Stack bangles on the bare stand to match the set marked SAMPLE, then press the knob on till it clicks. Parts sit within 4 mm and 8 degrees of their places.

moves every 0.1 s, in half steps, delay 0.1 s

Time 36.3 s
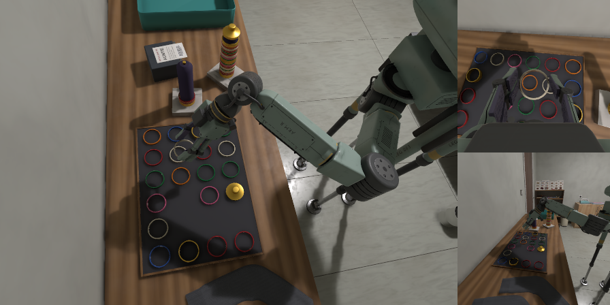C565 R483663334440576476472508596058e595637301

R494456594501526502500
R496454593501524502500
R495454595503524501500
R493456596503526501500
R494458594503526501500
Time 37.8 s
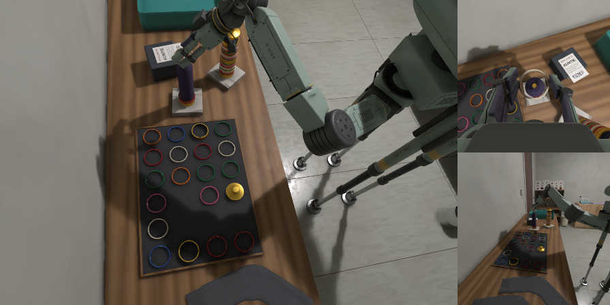C565 R480642396435576506515505599058e571630326

hold
hold
R500522500
R500544500
R499556498
R500558500
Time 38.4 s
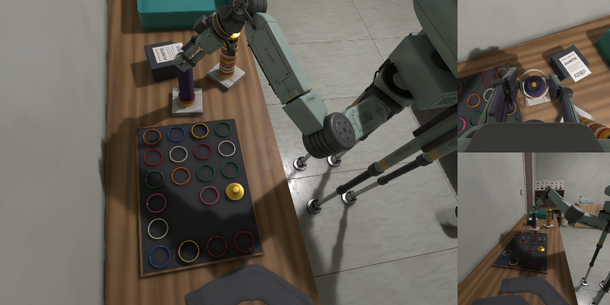C565 R480647396435575506516505599058e572632324

R500568500
R500582500
R500586500e499548482
R500588500
R500588500
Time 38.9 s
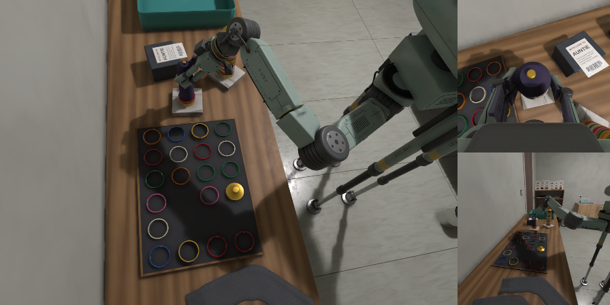C565 R480667396435575506516505599058e571642320

R500582500
R502558499
R502536499
R500520500
R500512500500500500510
